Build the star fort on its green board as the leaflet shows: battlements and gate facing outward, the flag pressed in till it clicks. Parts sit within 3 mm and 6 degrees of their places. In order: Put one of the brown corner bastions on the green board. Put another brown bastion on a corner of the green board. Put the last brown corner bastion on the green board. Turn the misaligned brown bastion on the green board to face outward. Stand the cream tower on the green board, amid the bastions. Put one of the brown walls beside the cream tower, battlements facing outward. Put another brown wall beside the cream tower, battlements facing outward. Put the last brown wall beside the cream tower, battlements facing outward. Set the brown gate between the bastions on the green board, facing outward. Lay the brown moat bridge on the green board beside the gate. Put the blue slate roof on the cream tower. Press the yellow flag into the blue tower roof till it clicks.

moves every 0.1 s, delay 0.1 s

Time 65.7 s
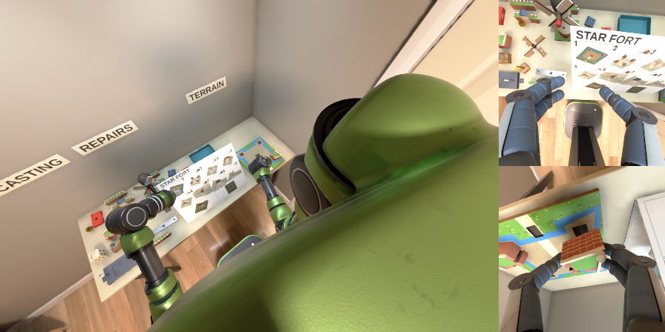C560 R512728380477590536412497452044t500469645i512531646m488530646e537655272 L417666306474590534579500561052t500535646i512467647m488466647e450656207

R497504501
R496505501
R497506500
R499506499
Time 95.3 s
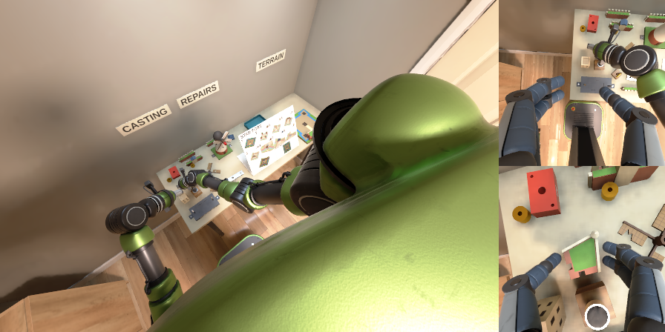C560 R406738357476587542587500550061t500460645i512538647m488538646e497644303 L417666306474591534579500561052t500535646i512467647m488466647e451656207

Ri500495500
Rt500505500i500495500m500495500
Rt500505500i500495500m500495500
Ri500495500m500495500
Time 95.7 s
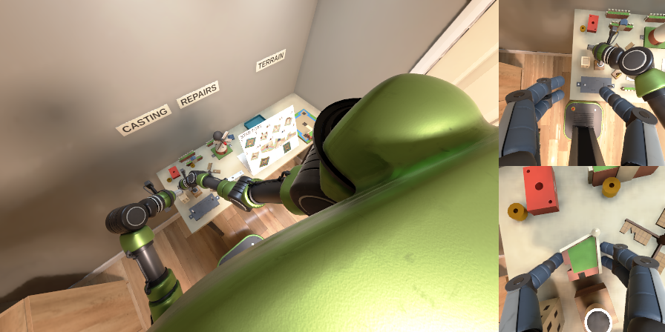C560 R406739357476587542587500550050t500466645i512533647m488533646e496644304 L417666306474591534579500561052t500535646i512467647m488466647e451656207

Rt500502500i500498500m500498500
Rt500508499i500494499m500495499
Rt500514497i500490498m500491498
Rt500515496i500489497m500489497
Rt500515496i500487497m500487497
hold
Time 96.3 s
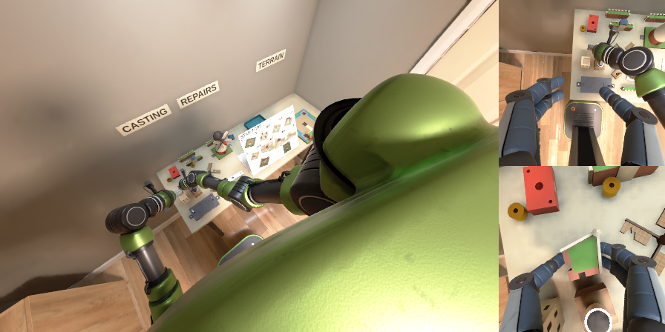C560 R406740357476587542587500550045t500469645i512531646m488531646e496644304 L417666306474591533579500561052t500535646i512467647m488466647e451656207

Rt500514497m500488498
Rt500513497
hold
Ri500488498m500489498
hold
R501496499t500512497 L501502501499503503500
R501491500 L500507503497509507500
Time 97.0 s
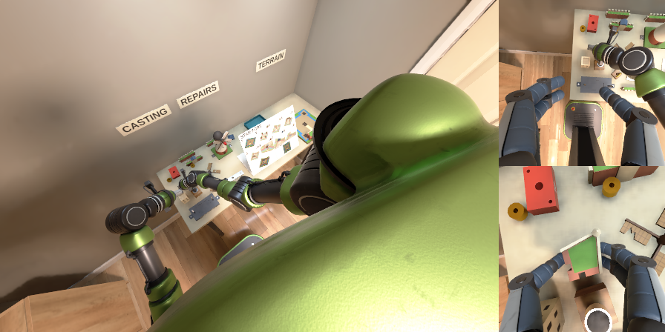C560 R406739357476587542587500550045t500469645i512531647m488531646e496644304 L417666306474591534579500561052t500535646i512467647m488466647e451656207

R509484505500496500500 L498514506495517513500
R523479514500489500500 L496520509493526518500
R537476522500481499500 L496525511491532522500
R547476528500476499500 L496527512490535524500
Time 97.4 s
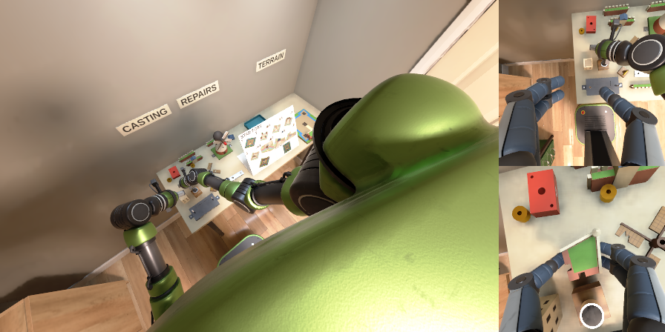C560 R408736359474587541584500554045t500469645i512531647m488531646e501646303 L416670307469589534587513547052t500535646i512467647m488466647e450656209

R547478529500478500500 L496527513489536524500
R542482526500485500500 L495528512488536523500
R530486518 L495528512488536523500
R517492510 L494527512487536522500
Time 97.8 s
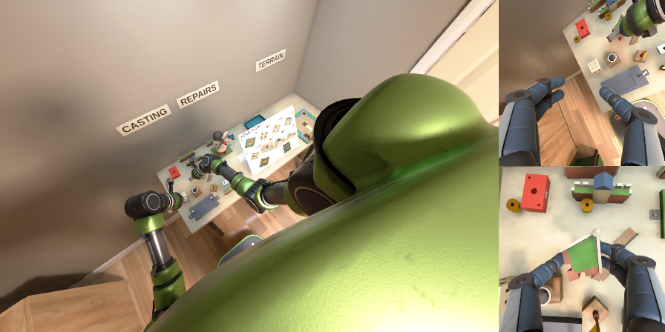C560 R423728368465587533568500573045t500469645i512531647m488531646e512650304 L413680312459583539590544501052t500535646i512467647m488466647e447656214

L494527511487537521500
L493526511486537520500
L494527511486537520500
L494526512485537520500
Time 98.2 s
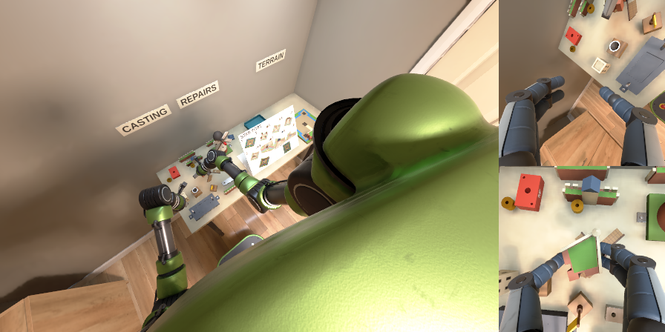C560 R426727370465588533568499574045t500469645i512531647m488531646e513650304 L411688316457579544572559464052t500535646i512467647m488466647e447655218

L494526512484537519500
R501499499 L494525512484537519500
L494525512483537518500
L494525511483537518500
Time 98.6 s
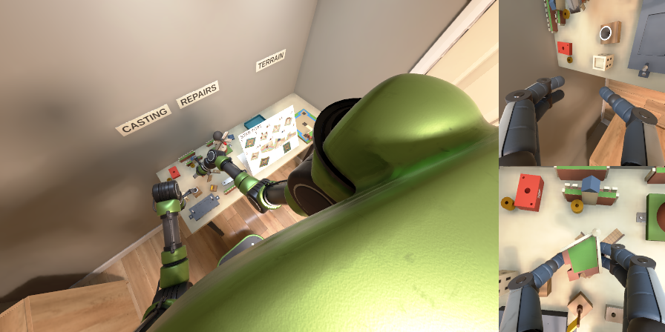C560 R426727370465588533568499574045t500469645i512531647m488531646e513650304 L409698321459578548530561427052t500535646i512467647m488466647e446655224

L494524511482537517500
L494524511481537517500
L494524511481537517500
L494524510480537517500
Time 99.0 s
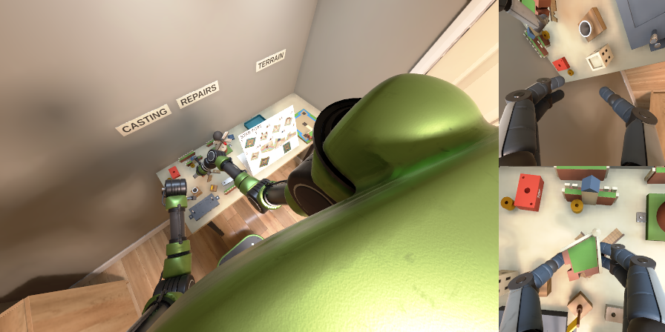C560 R426727370465588533568499574045t500469645i512531647m488531646e513650304 L406706325465580548484545412052t500535646i512467647m488466647e445654229

L495523510480537516500
L495523510480536516500
L495522508481533515500
L496520507483529513500
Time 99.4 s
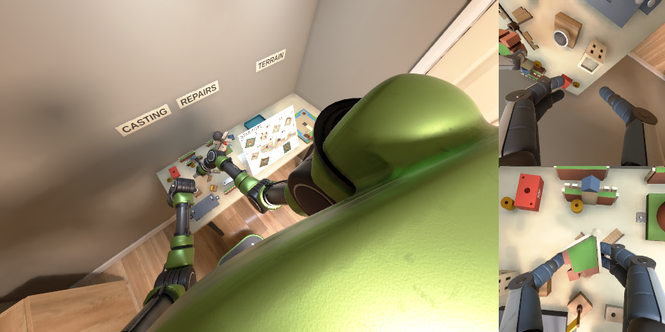C560 R426727370465588533568499574045t500469645i512531647m488531646e513650304 L404715329469585543442519421052t500535646i512467647m488466647e445653234

L498518504487522510500
L499516502492514506500
L500513500496507503500
L500509499
